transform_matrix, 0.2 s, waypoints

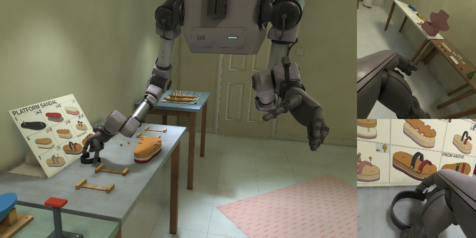R 225 -518 24, 30 -7 -95, -30 -95 -2, 45, tips 16 4 124, 24 85 126, 5 45 63, -12 43 55, -28 40 51. L 407 310 352, 84 -29 -45, -22 -95 20, 96, tips 15 12 123, 26 -105 124, 5 -106 125, -16 -106 122, -40 -102 103. Base. Camera 1069 356 526, -86 -44 -26, -46 89 3
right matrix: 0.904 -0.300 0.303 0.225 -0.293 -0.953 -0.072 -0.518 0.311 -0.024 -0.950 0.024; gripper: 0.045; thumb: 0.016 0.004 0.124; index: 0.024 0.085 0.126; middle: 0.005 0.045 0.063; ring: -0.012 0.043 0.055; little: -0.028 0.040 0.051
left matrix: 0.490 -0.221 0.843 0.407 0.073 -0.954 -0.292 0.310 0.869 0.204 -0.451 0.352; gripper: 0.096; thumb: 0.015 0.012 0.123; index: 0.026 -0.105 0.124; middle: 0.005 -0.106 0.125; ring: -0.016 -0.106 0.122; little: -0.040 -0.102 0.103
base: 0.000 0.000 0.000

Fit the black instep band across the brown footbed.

right matrix: 0.934 -0.173 0.313 0.216 -0.175 -0.984 -0.024 -0.517 0.312 -0.033 -0.949 0.024; gripper: 0.030; thumb: 0.018 0.023 0.123; index: 0.023 0.067 0.124; middle: 0.005 0.045 0.062; little: -0.027 0.040 0.051
left matrix: 0.489 -0.221 0.844 0.407 0.073 -0.954 -0.292 0.310 0.869 0.204 -0.451 0.352
